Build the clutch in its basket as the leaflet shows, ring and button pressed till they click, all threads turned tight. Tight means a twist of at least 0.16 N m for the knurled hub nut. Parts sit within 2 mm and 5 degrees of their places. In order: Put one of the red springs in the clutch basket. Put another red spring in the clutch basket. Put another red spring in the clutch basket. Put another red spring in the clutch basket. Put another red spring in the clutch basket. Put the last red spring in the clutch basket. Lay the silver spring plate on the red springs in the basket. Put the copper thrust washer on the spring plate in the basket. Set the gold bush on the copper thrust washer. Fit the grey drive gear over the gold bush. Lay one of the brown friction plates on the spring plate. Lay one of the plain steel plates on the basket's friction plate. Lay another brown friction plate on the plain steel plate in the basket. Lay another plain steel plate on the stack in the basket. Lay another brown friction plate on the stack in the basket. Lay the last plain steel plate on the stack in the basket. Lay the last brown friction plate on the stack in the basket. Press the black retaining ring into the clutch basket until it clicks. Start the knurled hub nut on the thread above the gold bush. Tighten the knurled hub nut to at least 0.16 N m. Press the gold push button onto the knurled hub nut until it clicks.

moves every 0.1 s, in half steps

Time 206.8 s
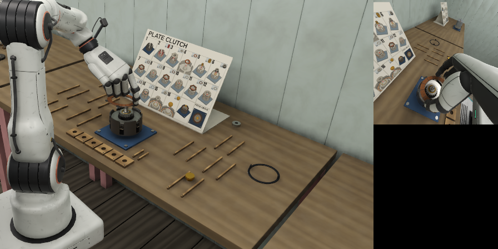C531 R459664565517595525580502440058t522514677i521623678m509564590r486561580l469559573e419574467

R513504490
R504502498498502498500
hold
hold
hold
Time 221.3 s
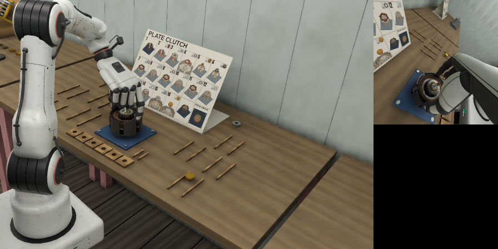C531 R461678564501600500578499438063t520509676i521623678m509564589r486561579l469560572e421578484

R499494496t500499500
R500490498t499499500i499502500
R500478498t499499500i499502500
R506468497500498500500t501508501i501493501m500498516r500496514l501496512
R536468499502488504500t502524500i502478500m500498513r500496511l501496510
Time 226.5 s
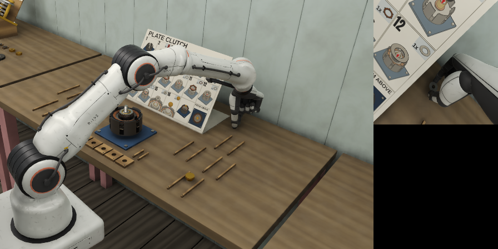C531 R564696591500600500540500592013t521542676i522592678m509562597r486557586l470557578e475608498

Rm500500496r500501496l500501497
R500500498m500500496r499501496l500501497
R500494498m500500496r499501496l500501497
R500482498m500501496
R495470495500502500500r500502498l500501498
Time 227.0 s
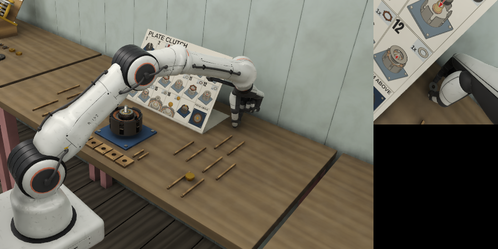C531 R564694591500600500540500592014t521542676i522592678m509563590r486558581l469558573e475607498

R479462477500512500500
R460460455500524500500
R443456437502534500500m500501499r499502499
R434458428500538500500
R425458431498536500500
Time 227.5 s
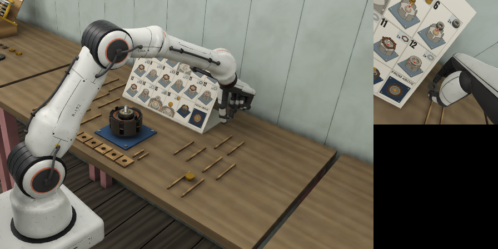C531 R553685578500600502561498580014t521542676i522592678m509564589r485561580l469559572e459589487

R413458437496534502500
R403460448493528505500
R398464461489522507500
R392466474489516509500
R389468482489510511500
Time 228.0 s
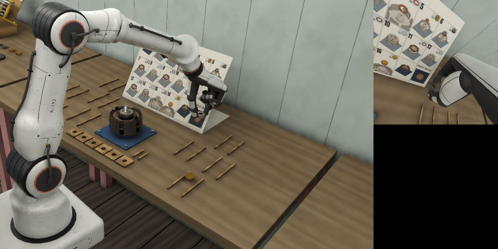C531 R523674565496600498579504561015t521542676i522592678m509564589r485561579l469559572e436576473

R387472486489506511500
R386474491
R384474493495500505500
R380476495496498502500
R381480497500496500500
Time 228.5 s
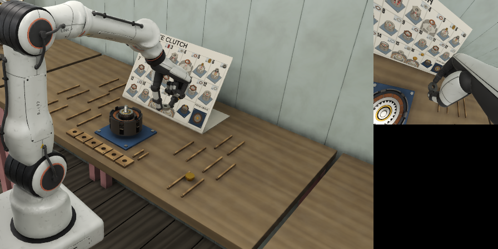C531 R492668564494600495580508560015t521542676i522592678m509564589r485561579l469559572e421573460

R381482499504492498500
R383484499503490496500
R387484500503490496500
R405490500504492498500
R430496501504494498500
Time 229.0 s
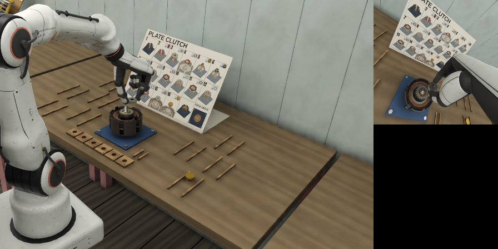C531 R464664564500600499576500565015t521542676i522592678m509564589r485561579l469559572e415574444

R462502501
R486502500
R498502498
hold
R500498500500498502500
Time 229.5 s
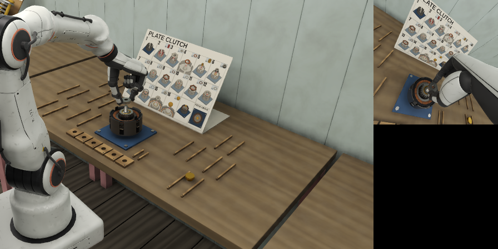C531 R461665564500600500575500566015t521542676i522592678m509564589r485561579l469559572e415574442

hold
hold
R500504498
R499510496498500500500
R499512496
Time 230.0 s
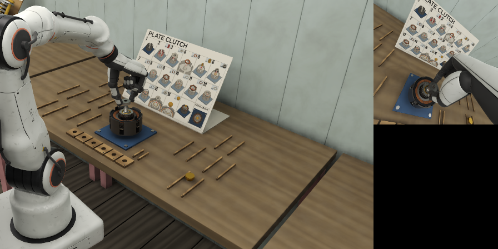C531 R460666564500600499575501567015t521542676i522592678m509564589r485561579l469559572e415574442

R502510500
R504508499
R506506499
R502506498
R500506498
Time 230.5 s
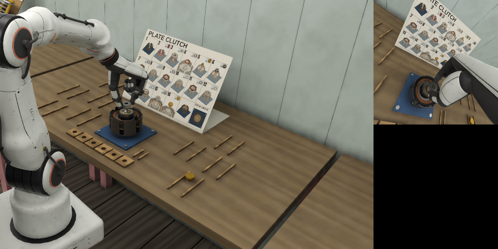C531 R461669564499600499575501567015t521542676i522592678m509564589r485561579l469559572e415574443

hold
hold
hold
R500506498
R500512498
R500512500
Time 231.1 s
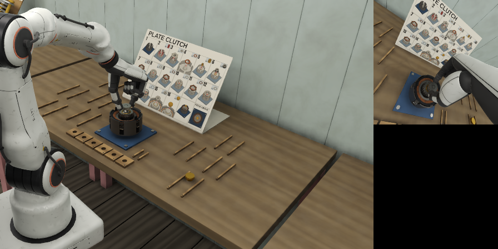C531 R461671564499600499575501566015t521542676i522592678m509564589r485561579l469559572e415574444

R502508500
R502504498
R502502498502502500500
R502502500500512500500
R500502500500528500500
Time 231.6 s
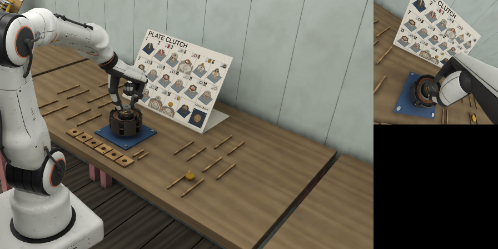C531 R461672564499600499579501562015t521542677i522591678m509564589r485561579l469559572e416574445

R500502498500554500500
R500502498500578500500
R500502500498590498500
R500502500498598498500
R500504500498604500500
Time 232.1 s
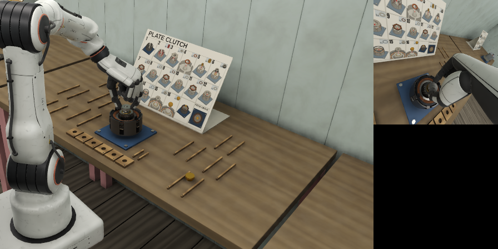C531 R461672564500600501600500498015t521542676i522591678m509564589r485561579l469559572e419573462

R500504500496608502500
R500504498496612502500
R500504498496614501500
R500504498496618502500
R500504500498616502500
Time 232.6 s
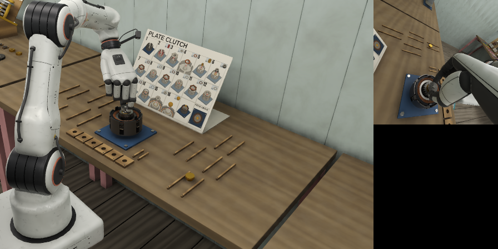C531 R461672564501600501537501407014t521542676i522591678m509564589r485561579l469559572e424581492

R500504500498616502500
R500504498499618504500
R502504498499610504500
R502504498501600504500i501492498
R500502498501578504500t501504499i500496499
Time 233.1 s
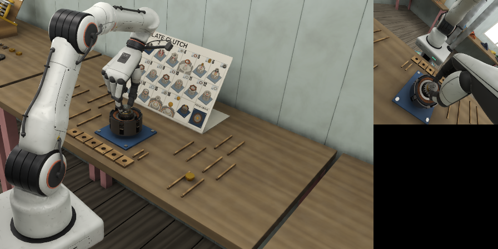C531 R461672564501600500440500420014t520542676i522592678m509564589r485561579l469559572e436587501

R500502498502556502500t500499500i500500501
R500502498502532502500t500499500i500501500
R500500498502514502500t500498500i500501500
Rt500498500i500502499
Rt500496500i500503500
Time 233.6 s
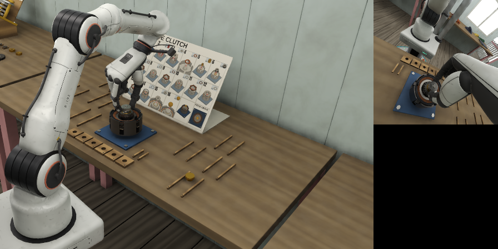C531 R460672564500600500425500434018t520540676i522594678m509564589r485561579l469559572e439587499

Rt501495500i500505500m500500503r500500504l500499502
Ri500503500m500499508r500499506l501497508
R499498496500498500500m500499508r500497510l501498505
R499498496500486500500m500500509r500498506l502497505
R499496494500468500500m500502505l501498504
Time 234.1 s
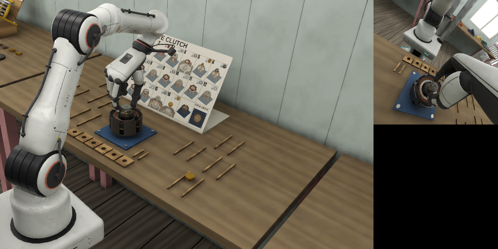C531 R461672564500600500430500428024t521535676i522598678m509563599r486558589l470555579e439587499

R499496494500442500500m500500503r500500503
R499498496500418500500m500500503
R498500498500400498500r500500503l501500502
R500500498500390498500m499500503r500499502l501501502
R500498498498386498500m499499502r500499502l500501502
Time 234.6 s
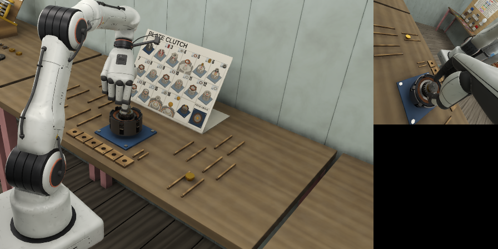C531 R461672564499600501510501401024t521535676i522598678m509563603r486558593l470555584e430585499

R500496498498384496500
R500496498499384496500m500499502
R502496498502382498500
R500496498502386498500
R500494498502390498500
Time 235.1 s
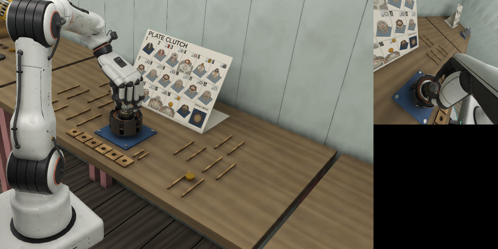C531 R461673564499600499593501463024t521535676i522598678m509562605r486557594l469555585e421576477

R500494498502396498500
R500496498504398498500
R500498498504402499500
R500496498504406499500
R500494498504426499500t500505500i499496500
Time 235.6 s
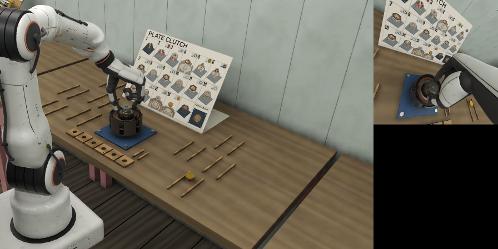C531 R461673564500600498586501552024t521535676i522598678m509562605r486557594l469555585e417573450

R502494498504450499500t500510500i500490500
Rt500506500i500492500
R502498498504508499500i500497499m500500499r500500499l501500499
R500500498502538500500t501505498i501497498m500500496r500500496l501501497
R500500500502566500500t501508498i501494498m500499495l501501496
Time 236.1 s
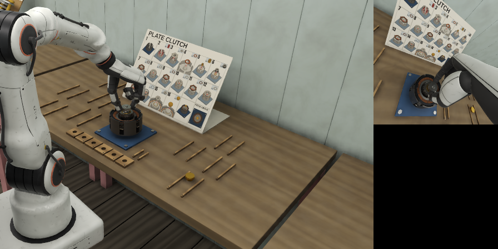C531 R461672564500600500588500548015t521541676i522592677m509562603r486557591l470556582e417574447

R500500500500584500500m500500495r500500496l501501496
R500498500500594500500t501509498i500493498m500500495r500500496l501501496
R500500500498602500500t502509498m500500496r500501496
R500500500498606500500m500500496r500501496l500501497
R500500500496610501500m500500496r500501496l500501497
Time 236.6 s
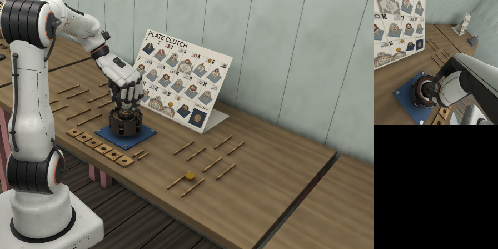C531 R461672564501600502591500458014t521541676i522591677m509562596r486558585l470557577e420574471

R500500500496614502500m500500496r500501496l500501497
R500500500498616502500t502510498i501494499m500500496r500501496l500501497
R502500498498616502500i501493499m500501496l500501497
R502500498499614504500r499501497l500501498
R502500500499618504500
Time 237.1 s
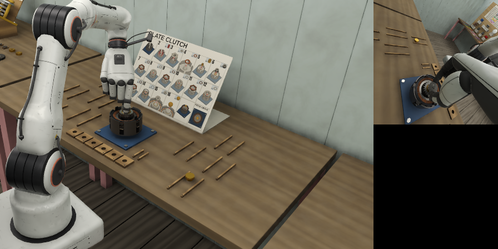C531 R460672564501600501516501401015t521541676i522591677m509563590r486559580l469559573e428584497

R502500498501616504500m500501499r499502499
R502500498500606502500
R502498498501590504500t502506499i500495499
R502498498502568504500t501502500i500499500r500499500
R501498496502542502500t500499500i500501500m500499501
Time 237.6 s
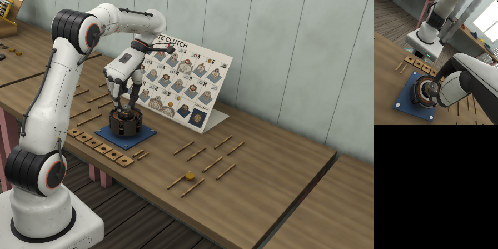C531 R460672564501600499429500429016t520540677i522592678m509564589r485560580l469559572e438587500

R499498496502504502500t500499500i500501500
R500500498502468502500t501498500i500502500
R500500498502438502500t501498500i500503500
R499500496500416500500t500497500i500503500
R499498496500398500500t501497500i500503500m500499505r500499503l500499502
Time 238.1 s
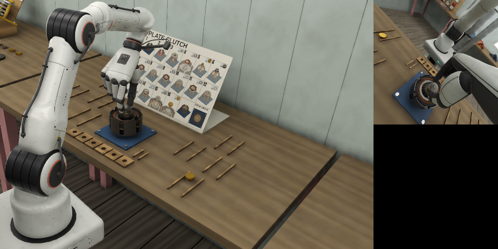C531 R461672564500600501471501404021t520537677i522595678m509563590r486559580l469559572e435587501

R500498498500388498500i500502500m500499508r500499506l501497507
R500496498500384498500i500502500m500500509r500499505l501498505
R500496498500384498500t500499500m500500503r500499509l502497505
R502496498499382496500m500500503l501498504
R500496498499386496500m500500503r500499506l501498504
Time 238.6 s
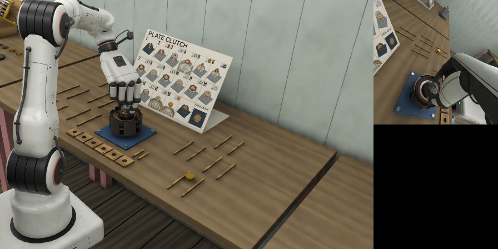C531 R461673564499600500573500431023t521535677i522598678m509561599r486557591l470555581e423579487

R500496500500388498500r500500503
R500496500502392498500m500500503r500500502l501500502
R500496498504396499500m499500503l500501502
R498496498504400499500m499500503
R498496498504404499500m500501503l500501501
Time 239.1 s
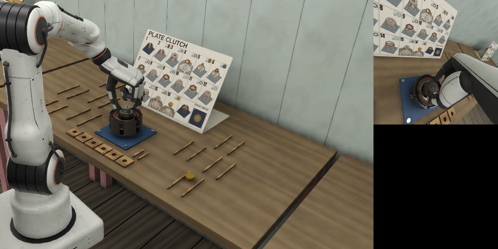C531 R461673564499600498597501524024t521535677i522598678m509561604r486557594l469555584e419573458

R500498498504410499500t500501500i499500500
R502496498504430499500t500507500i499494500
R502494498504456499500t500511500i500489500
R502496498504486499500t500502500i500498500
R502498498504514499500t501504499i501498499m500500498r500500498l501500498
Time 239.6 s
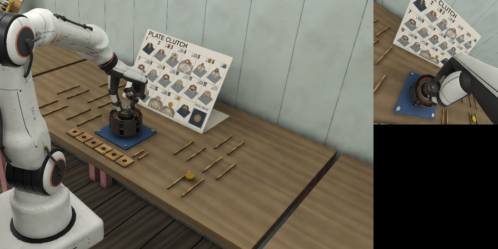C531 R461672564500600499578500563017t521539677i522593678m509562606r486557594l470555584e416574445

R500500500502544502500t501508497i501495498m500499495r500500496l501501496
R500500500500570502500t501509497i501493498r500500496
R500500500500588500500t501509498i501492498m500500495r500500496l501501496
R502500500498598498500m500500495r500500496l501501497
R502498500498604500500i500493499r500501496l501501497
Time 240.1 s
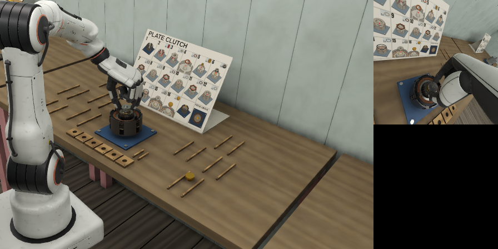C531 R461672564500600501600500493014t521541676i523590677m509562598r486557587l470557578e419573460

R500500500498606500500t502510498i500494499m500500496r500501496l500501497
R500500500496608501500m500500496r500501496l500501497
R500500500496612502500
R500502498498618502500m500500496r500501496l500501497
R502502498498616502500
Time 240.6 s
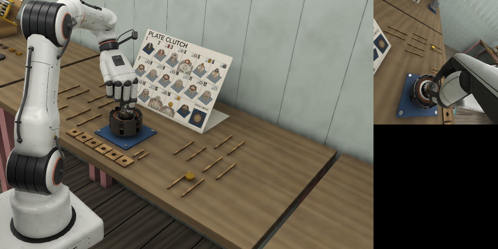C531 R461672564501600501543500410014t521541676i522591678m510562592r486559582l469559574e424580490

R502500498499616504500m500501497r499501497l500501498
R502500498501618504500
R500500498501612504500m500502498r499502499
R500500498501604504500
R502498498501586504500t502506499i501496499
